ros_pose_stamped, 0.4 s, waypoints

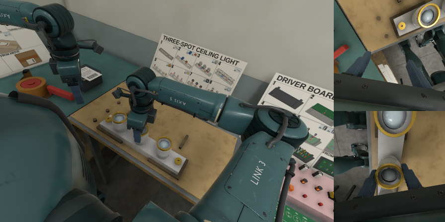R 354 -1 79, 0 0 -100, 96 29 0, 53. L 314 219 171, 0 0 -100, -60 -80 0, 80. Base. Camera 87 -194 512, 66 28 -70, 49 -86 13
right_pose: {position: {x: 0.3539, y: -0.0014, z: 0.0791}, orientation: {x: -0.595, y: -0.803, z: 0.000, w: 0.001}}
right_gripper: {position: 0.0531}
left_pose: {position: {x: 0.3142, y: 0.2192, z: 0.1711}, orientation: {x: -0.949, y: 0.317, z: -0.002, w: 0.001}}
left_gripper: {position: 0.0798}
base: {forward: 0.0000, left: 0.0000, turn_left: 0.000}

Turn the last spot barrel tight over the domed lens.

right_pose: {position: {x: 0.3539, y: -0.0014, z: 0.0791}, orientation: {x: -0.516, y: -0.857, z: 0.000, w: 0.000}}
right_gripper: {position: 0.0681}
left_pose: {position: {x: 0.3141, y: 0.2192, z: 0.1710}, orientation: {x: -0.949, y: 0.316, z: -0.002, w: 0.001}}
base: {forward: -0.0001, left: 0.0000, turn_left: 0.000}
